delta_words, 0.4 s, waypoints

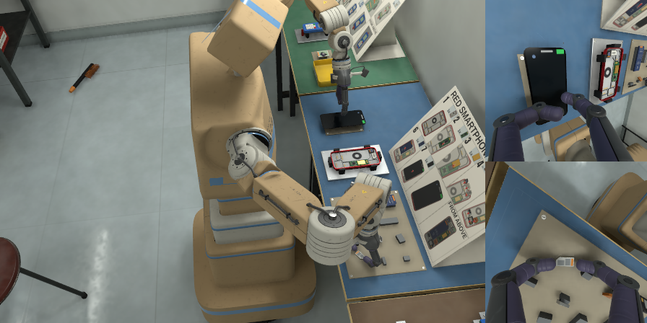R 226 1196 635, 0 100 0, -59 0 81, 28, tips 0 -23 130, 0 22 130. L 244 1128 1138, 5 88 -47, 8 -47 -88, 0, tips 0 0 146, 0 -11 109. Base. Camera 1201, -7 77 64, 100 9 0

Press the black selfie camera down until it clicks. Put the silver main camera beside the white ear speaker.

R right 0 close 11t500505499i500493498 L right 0i500500500 B500500500
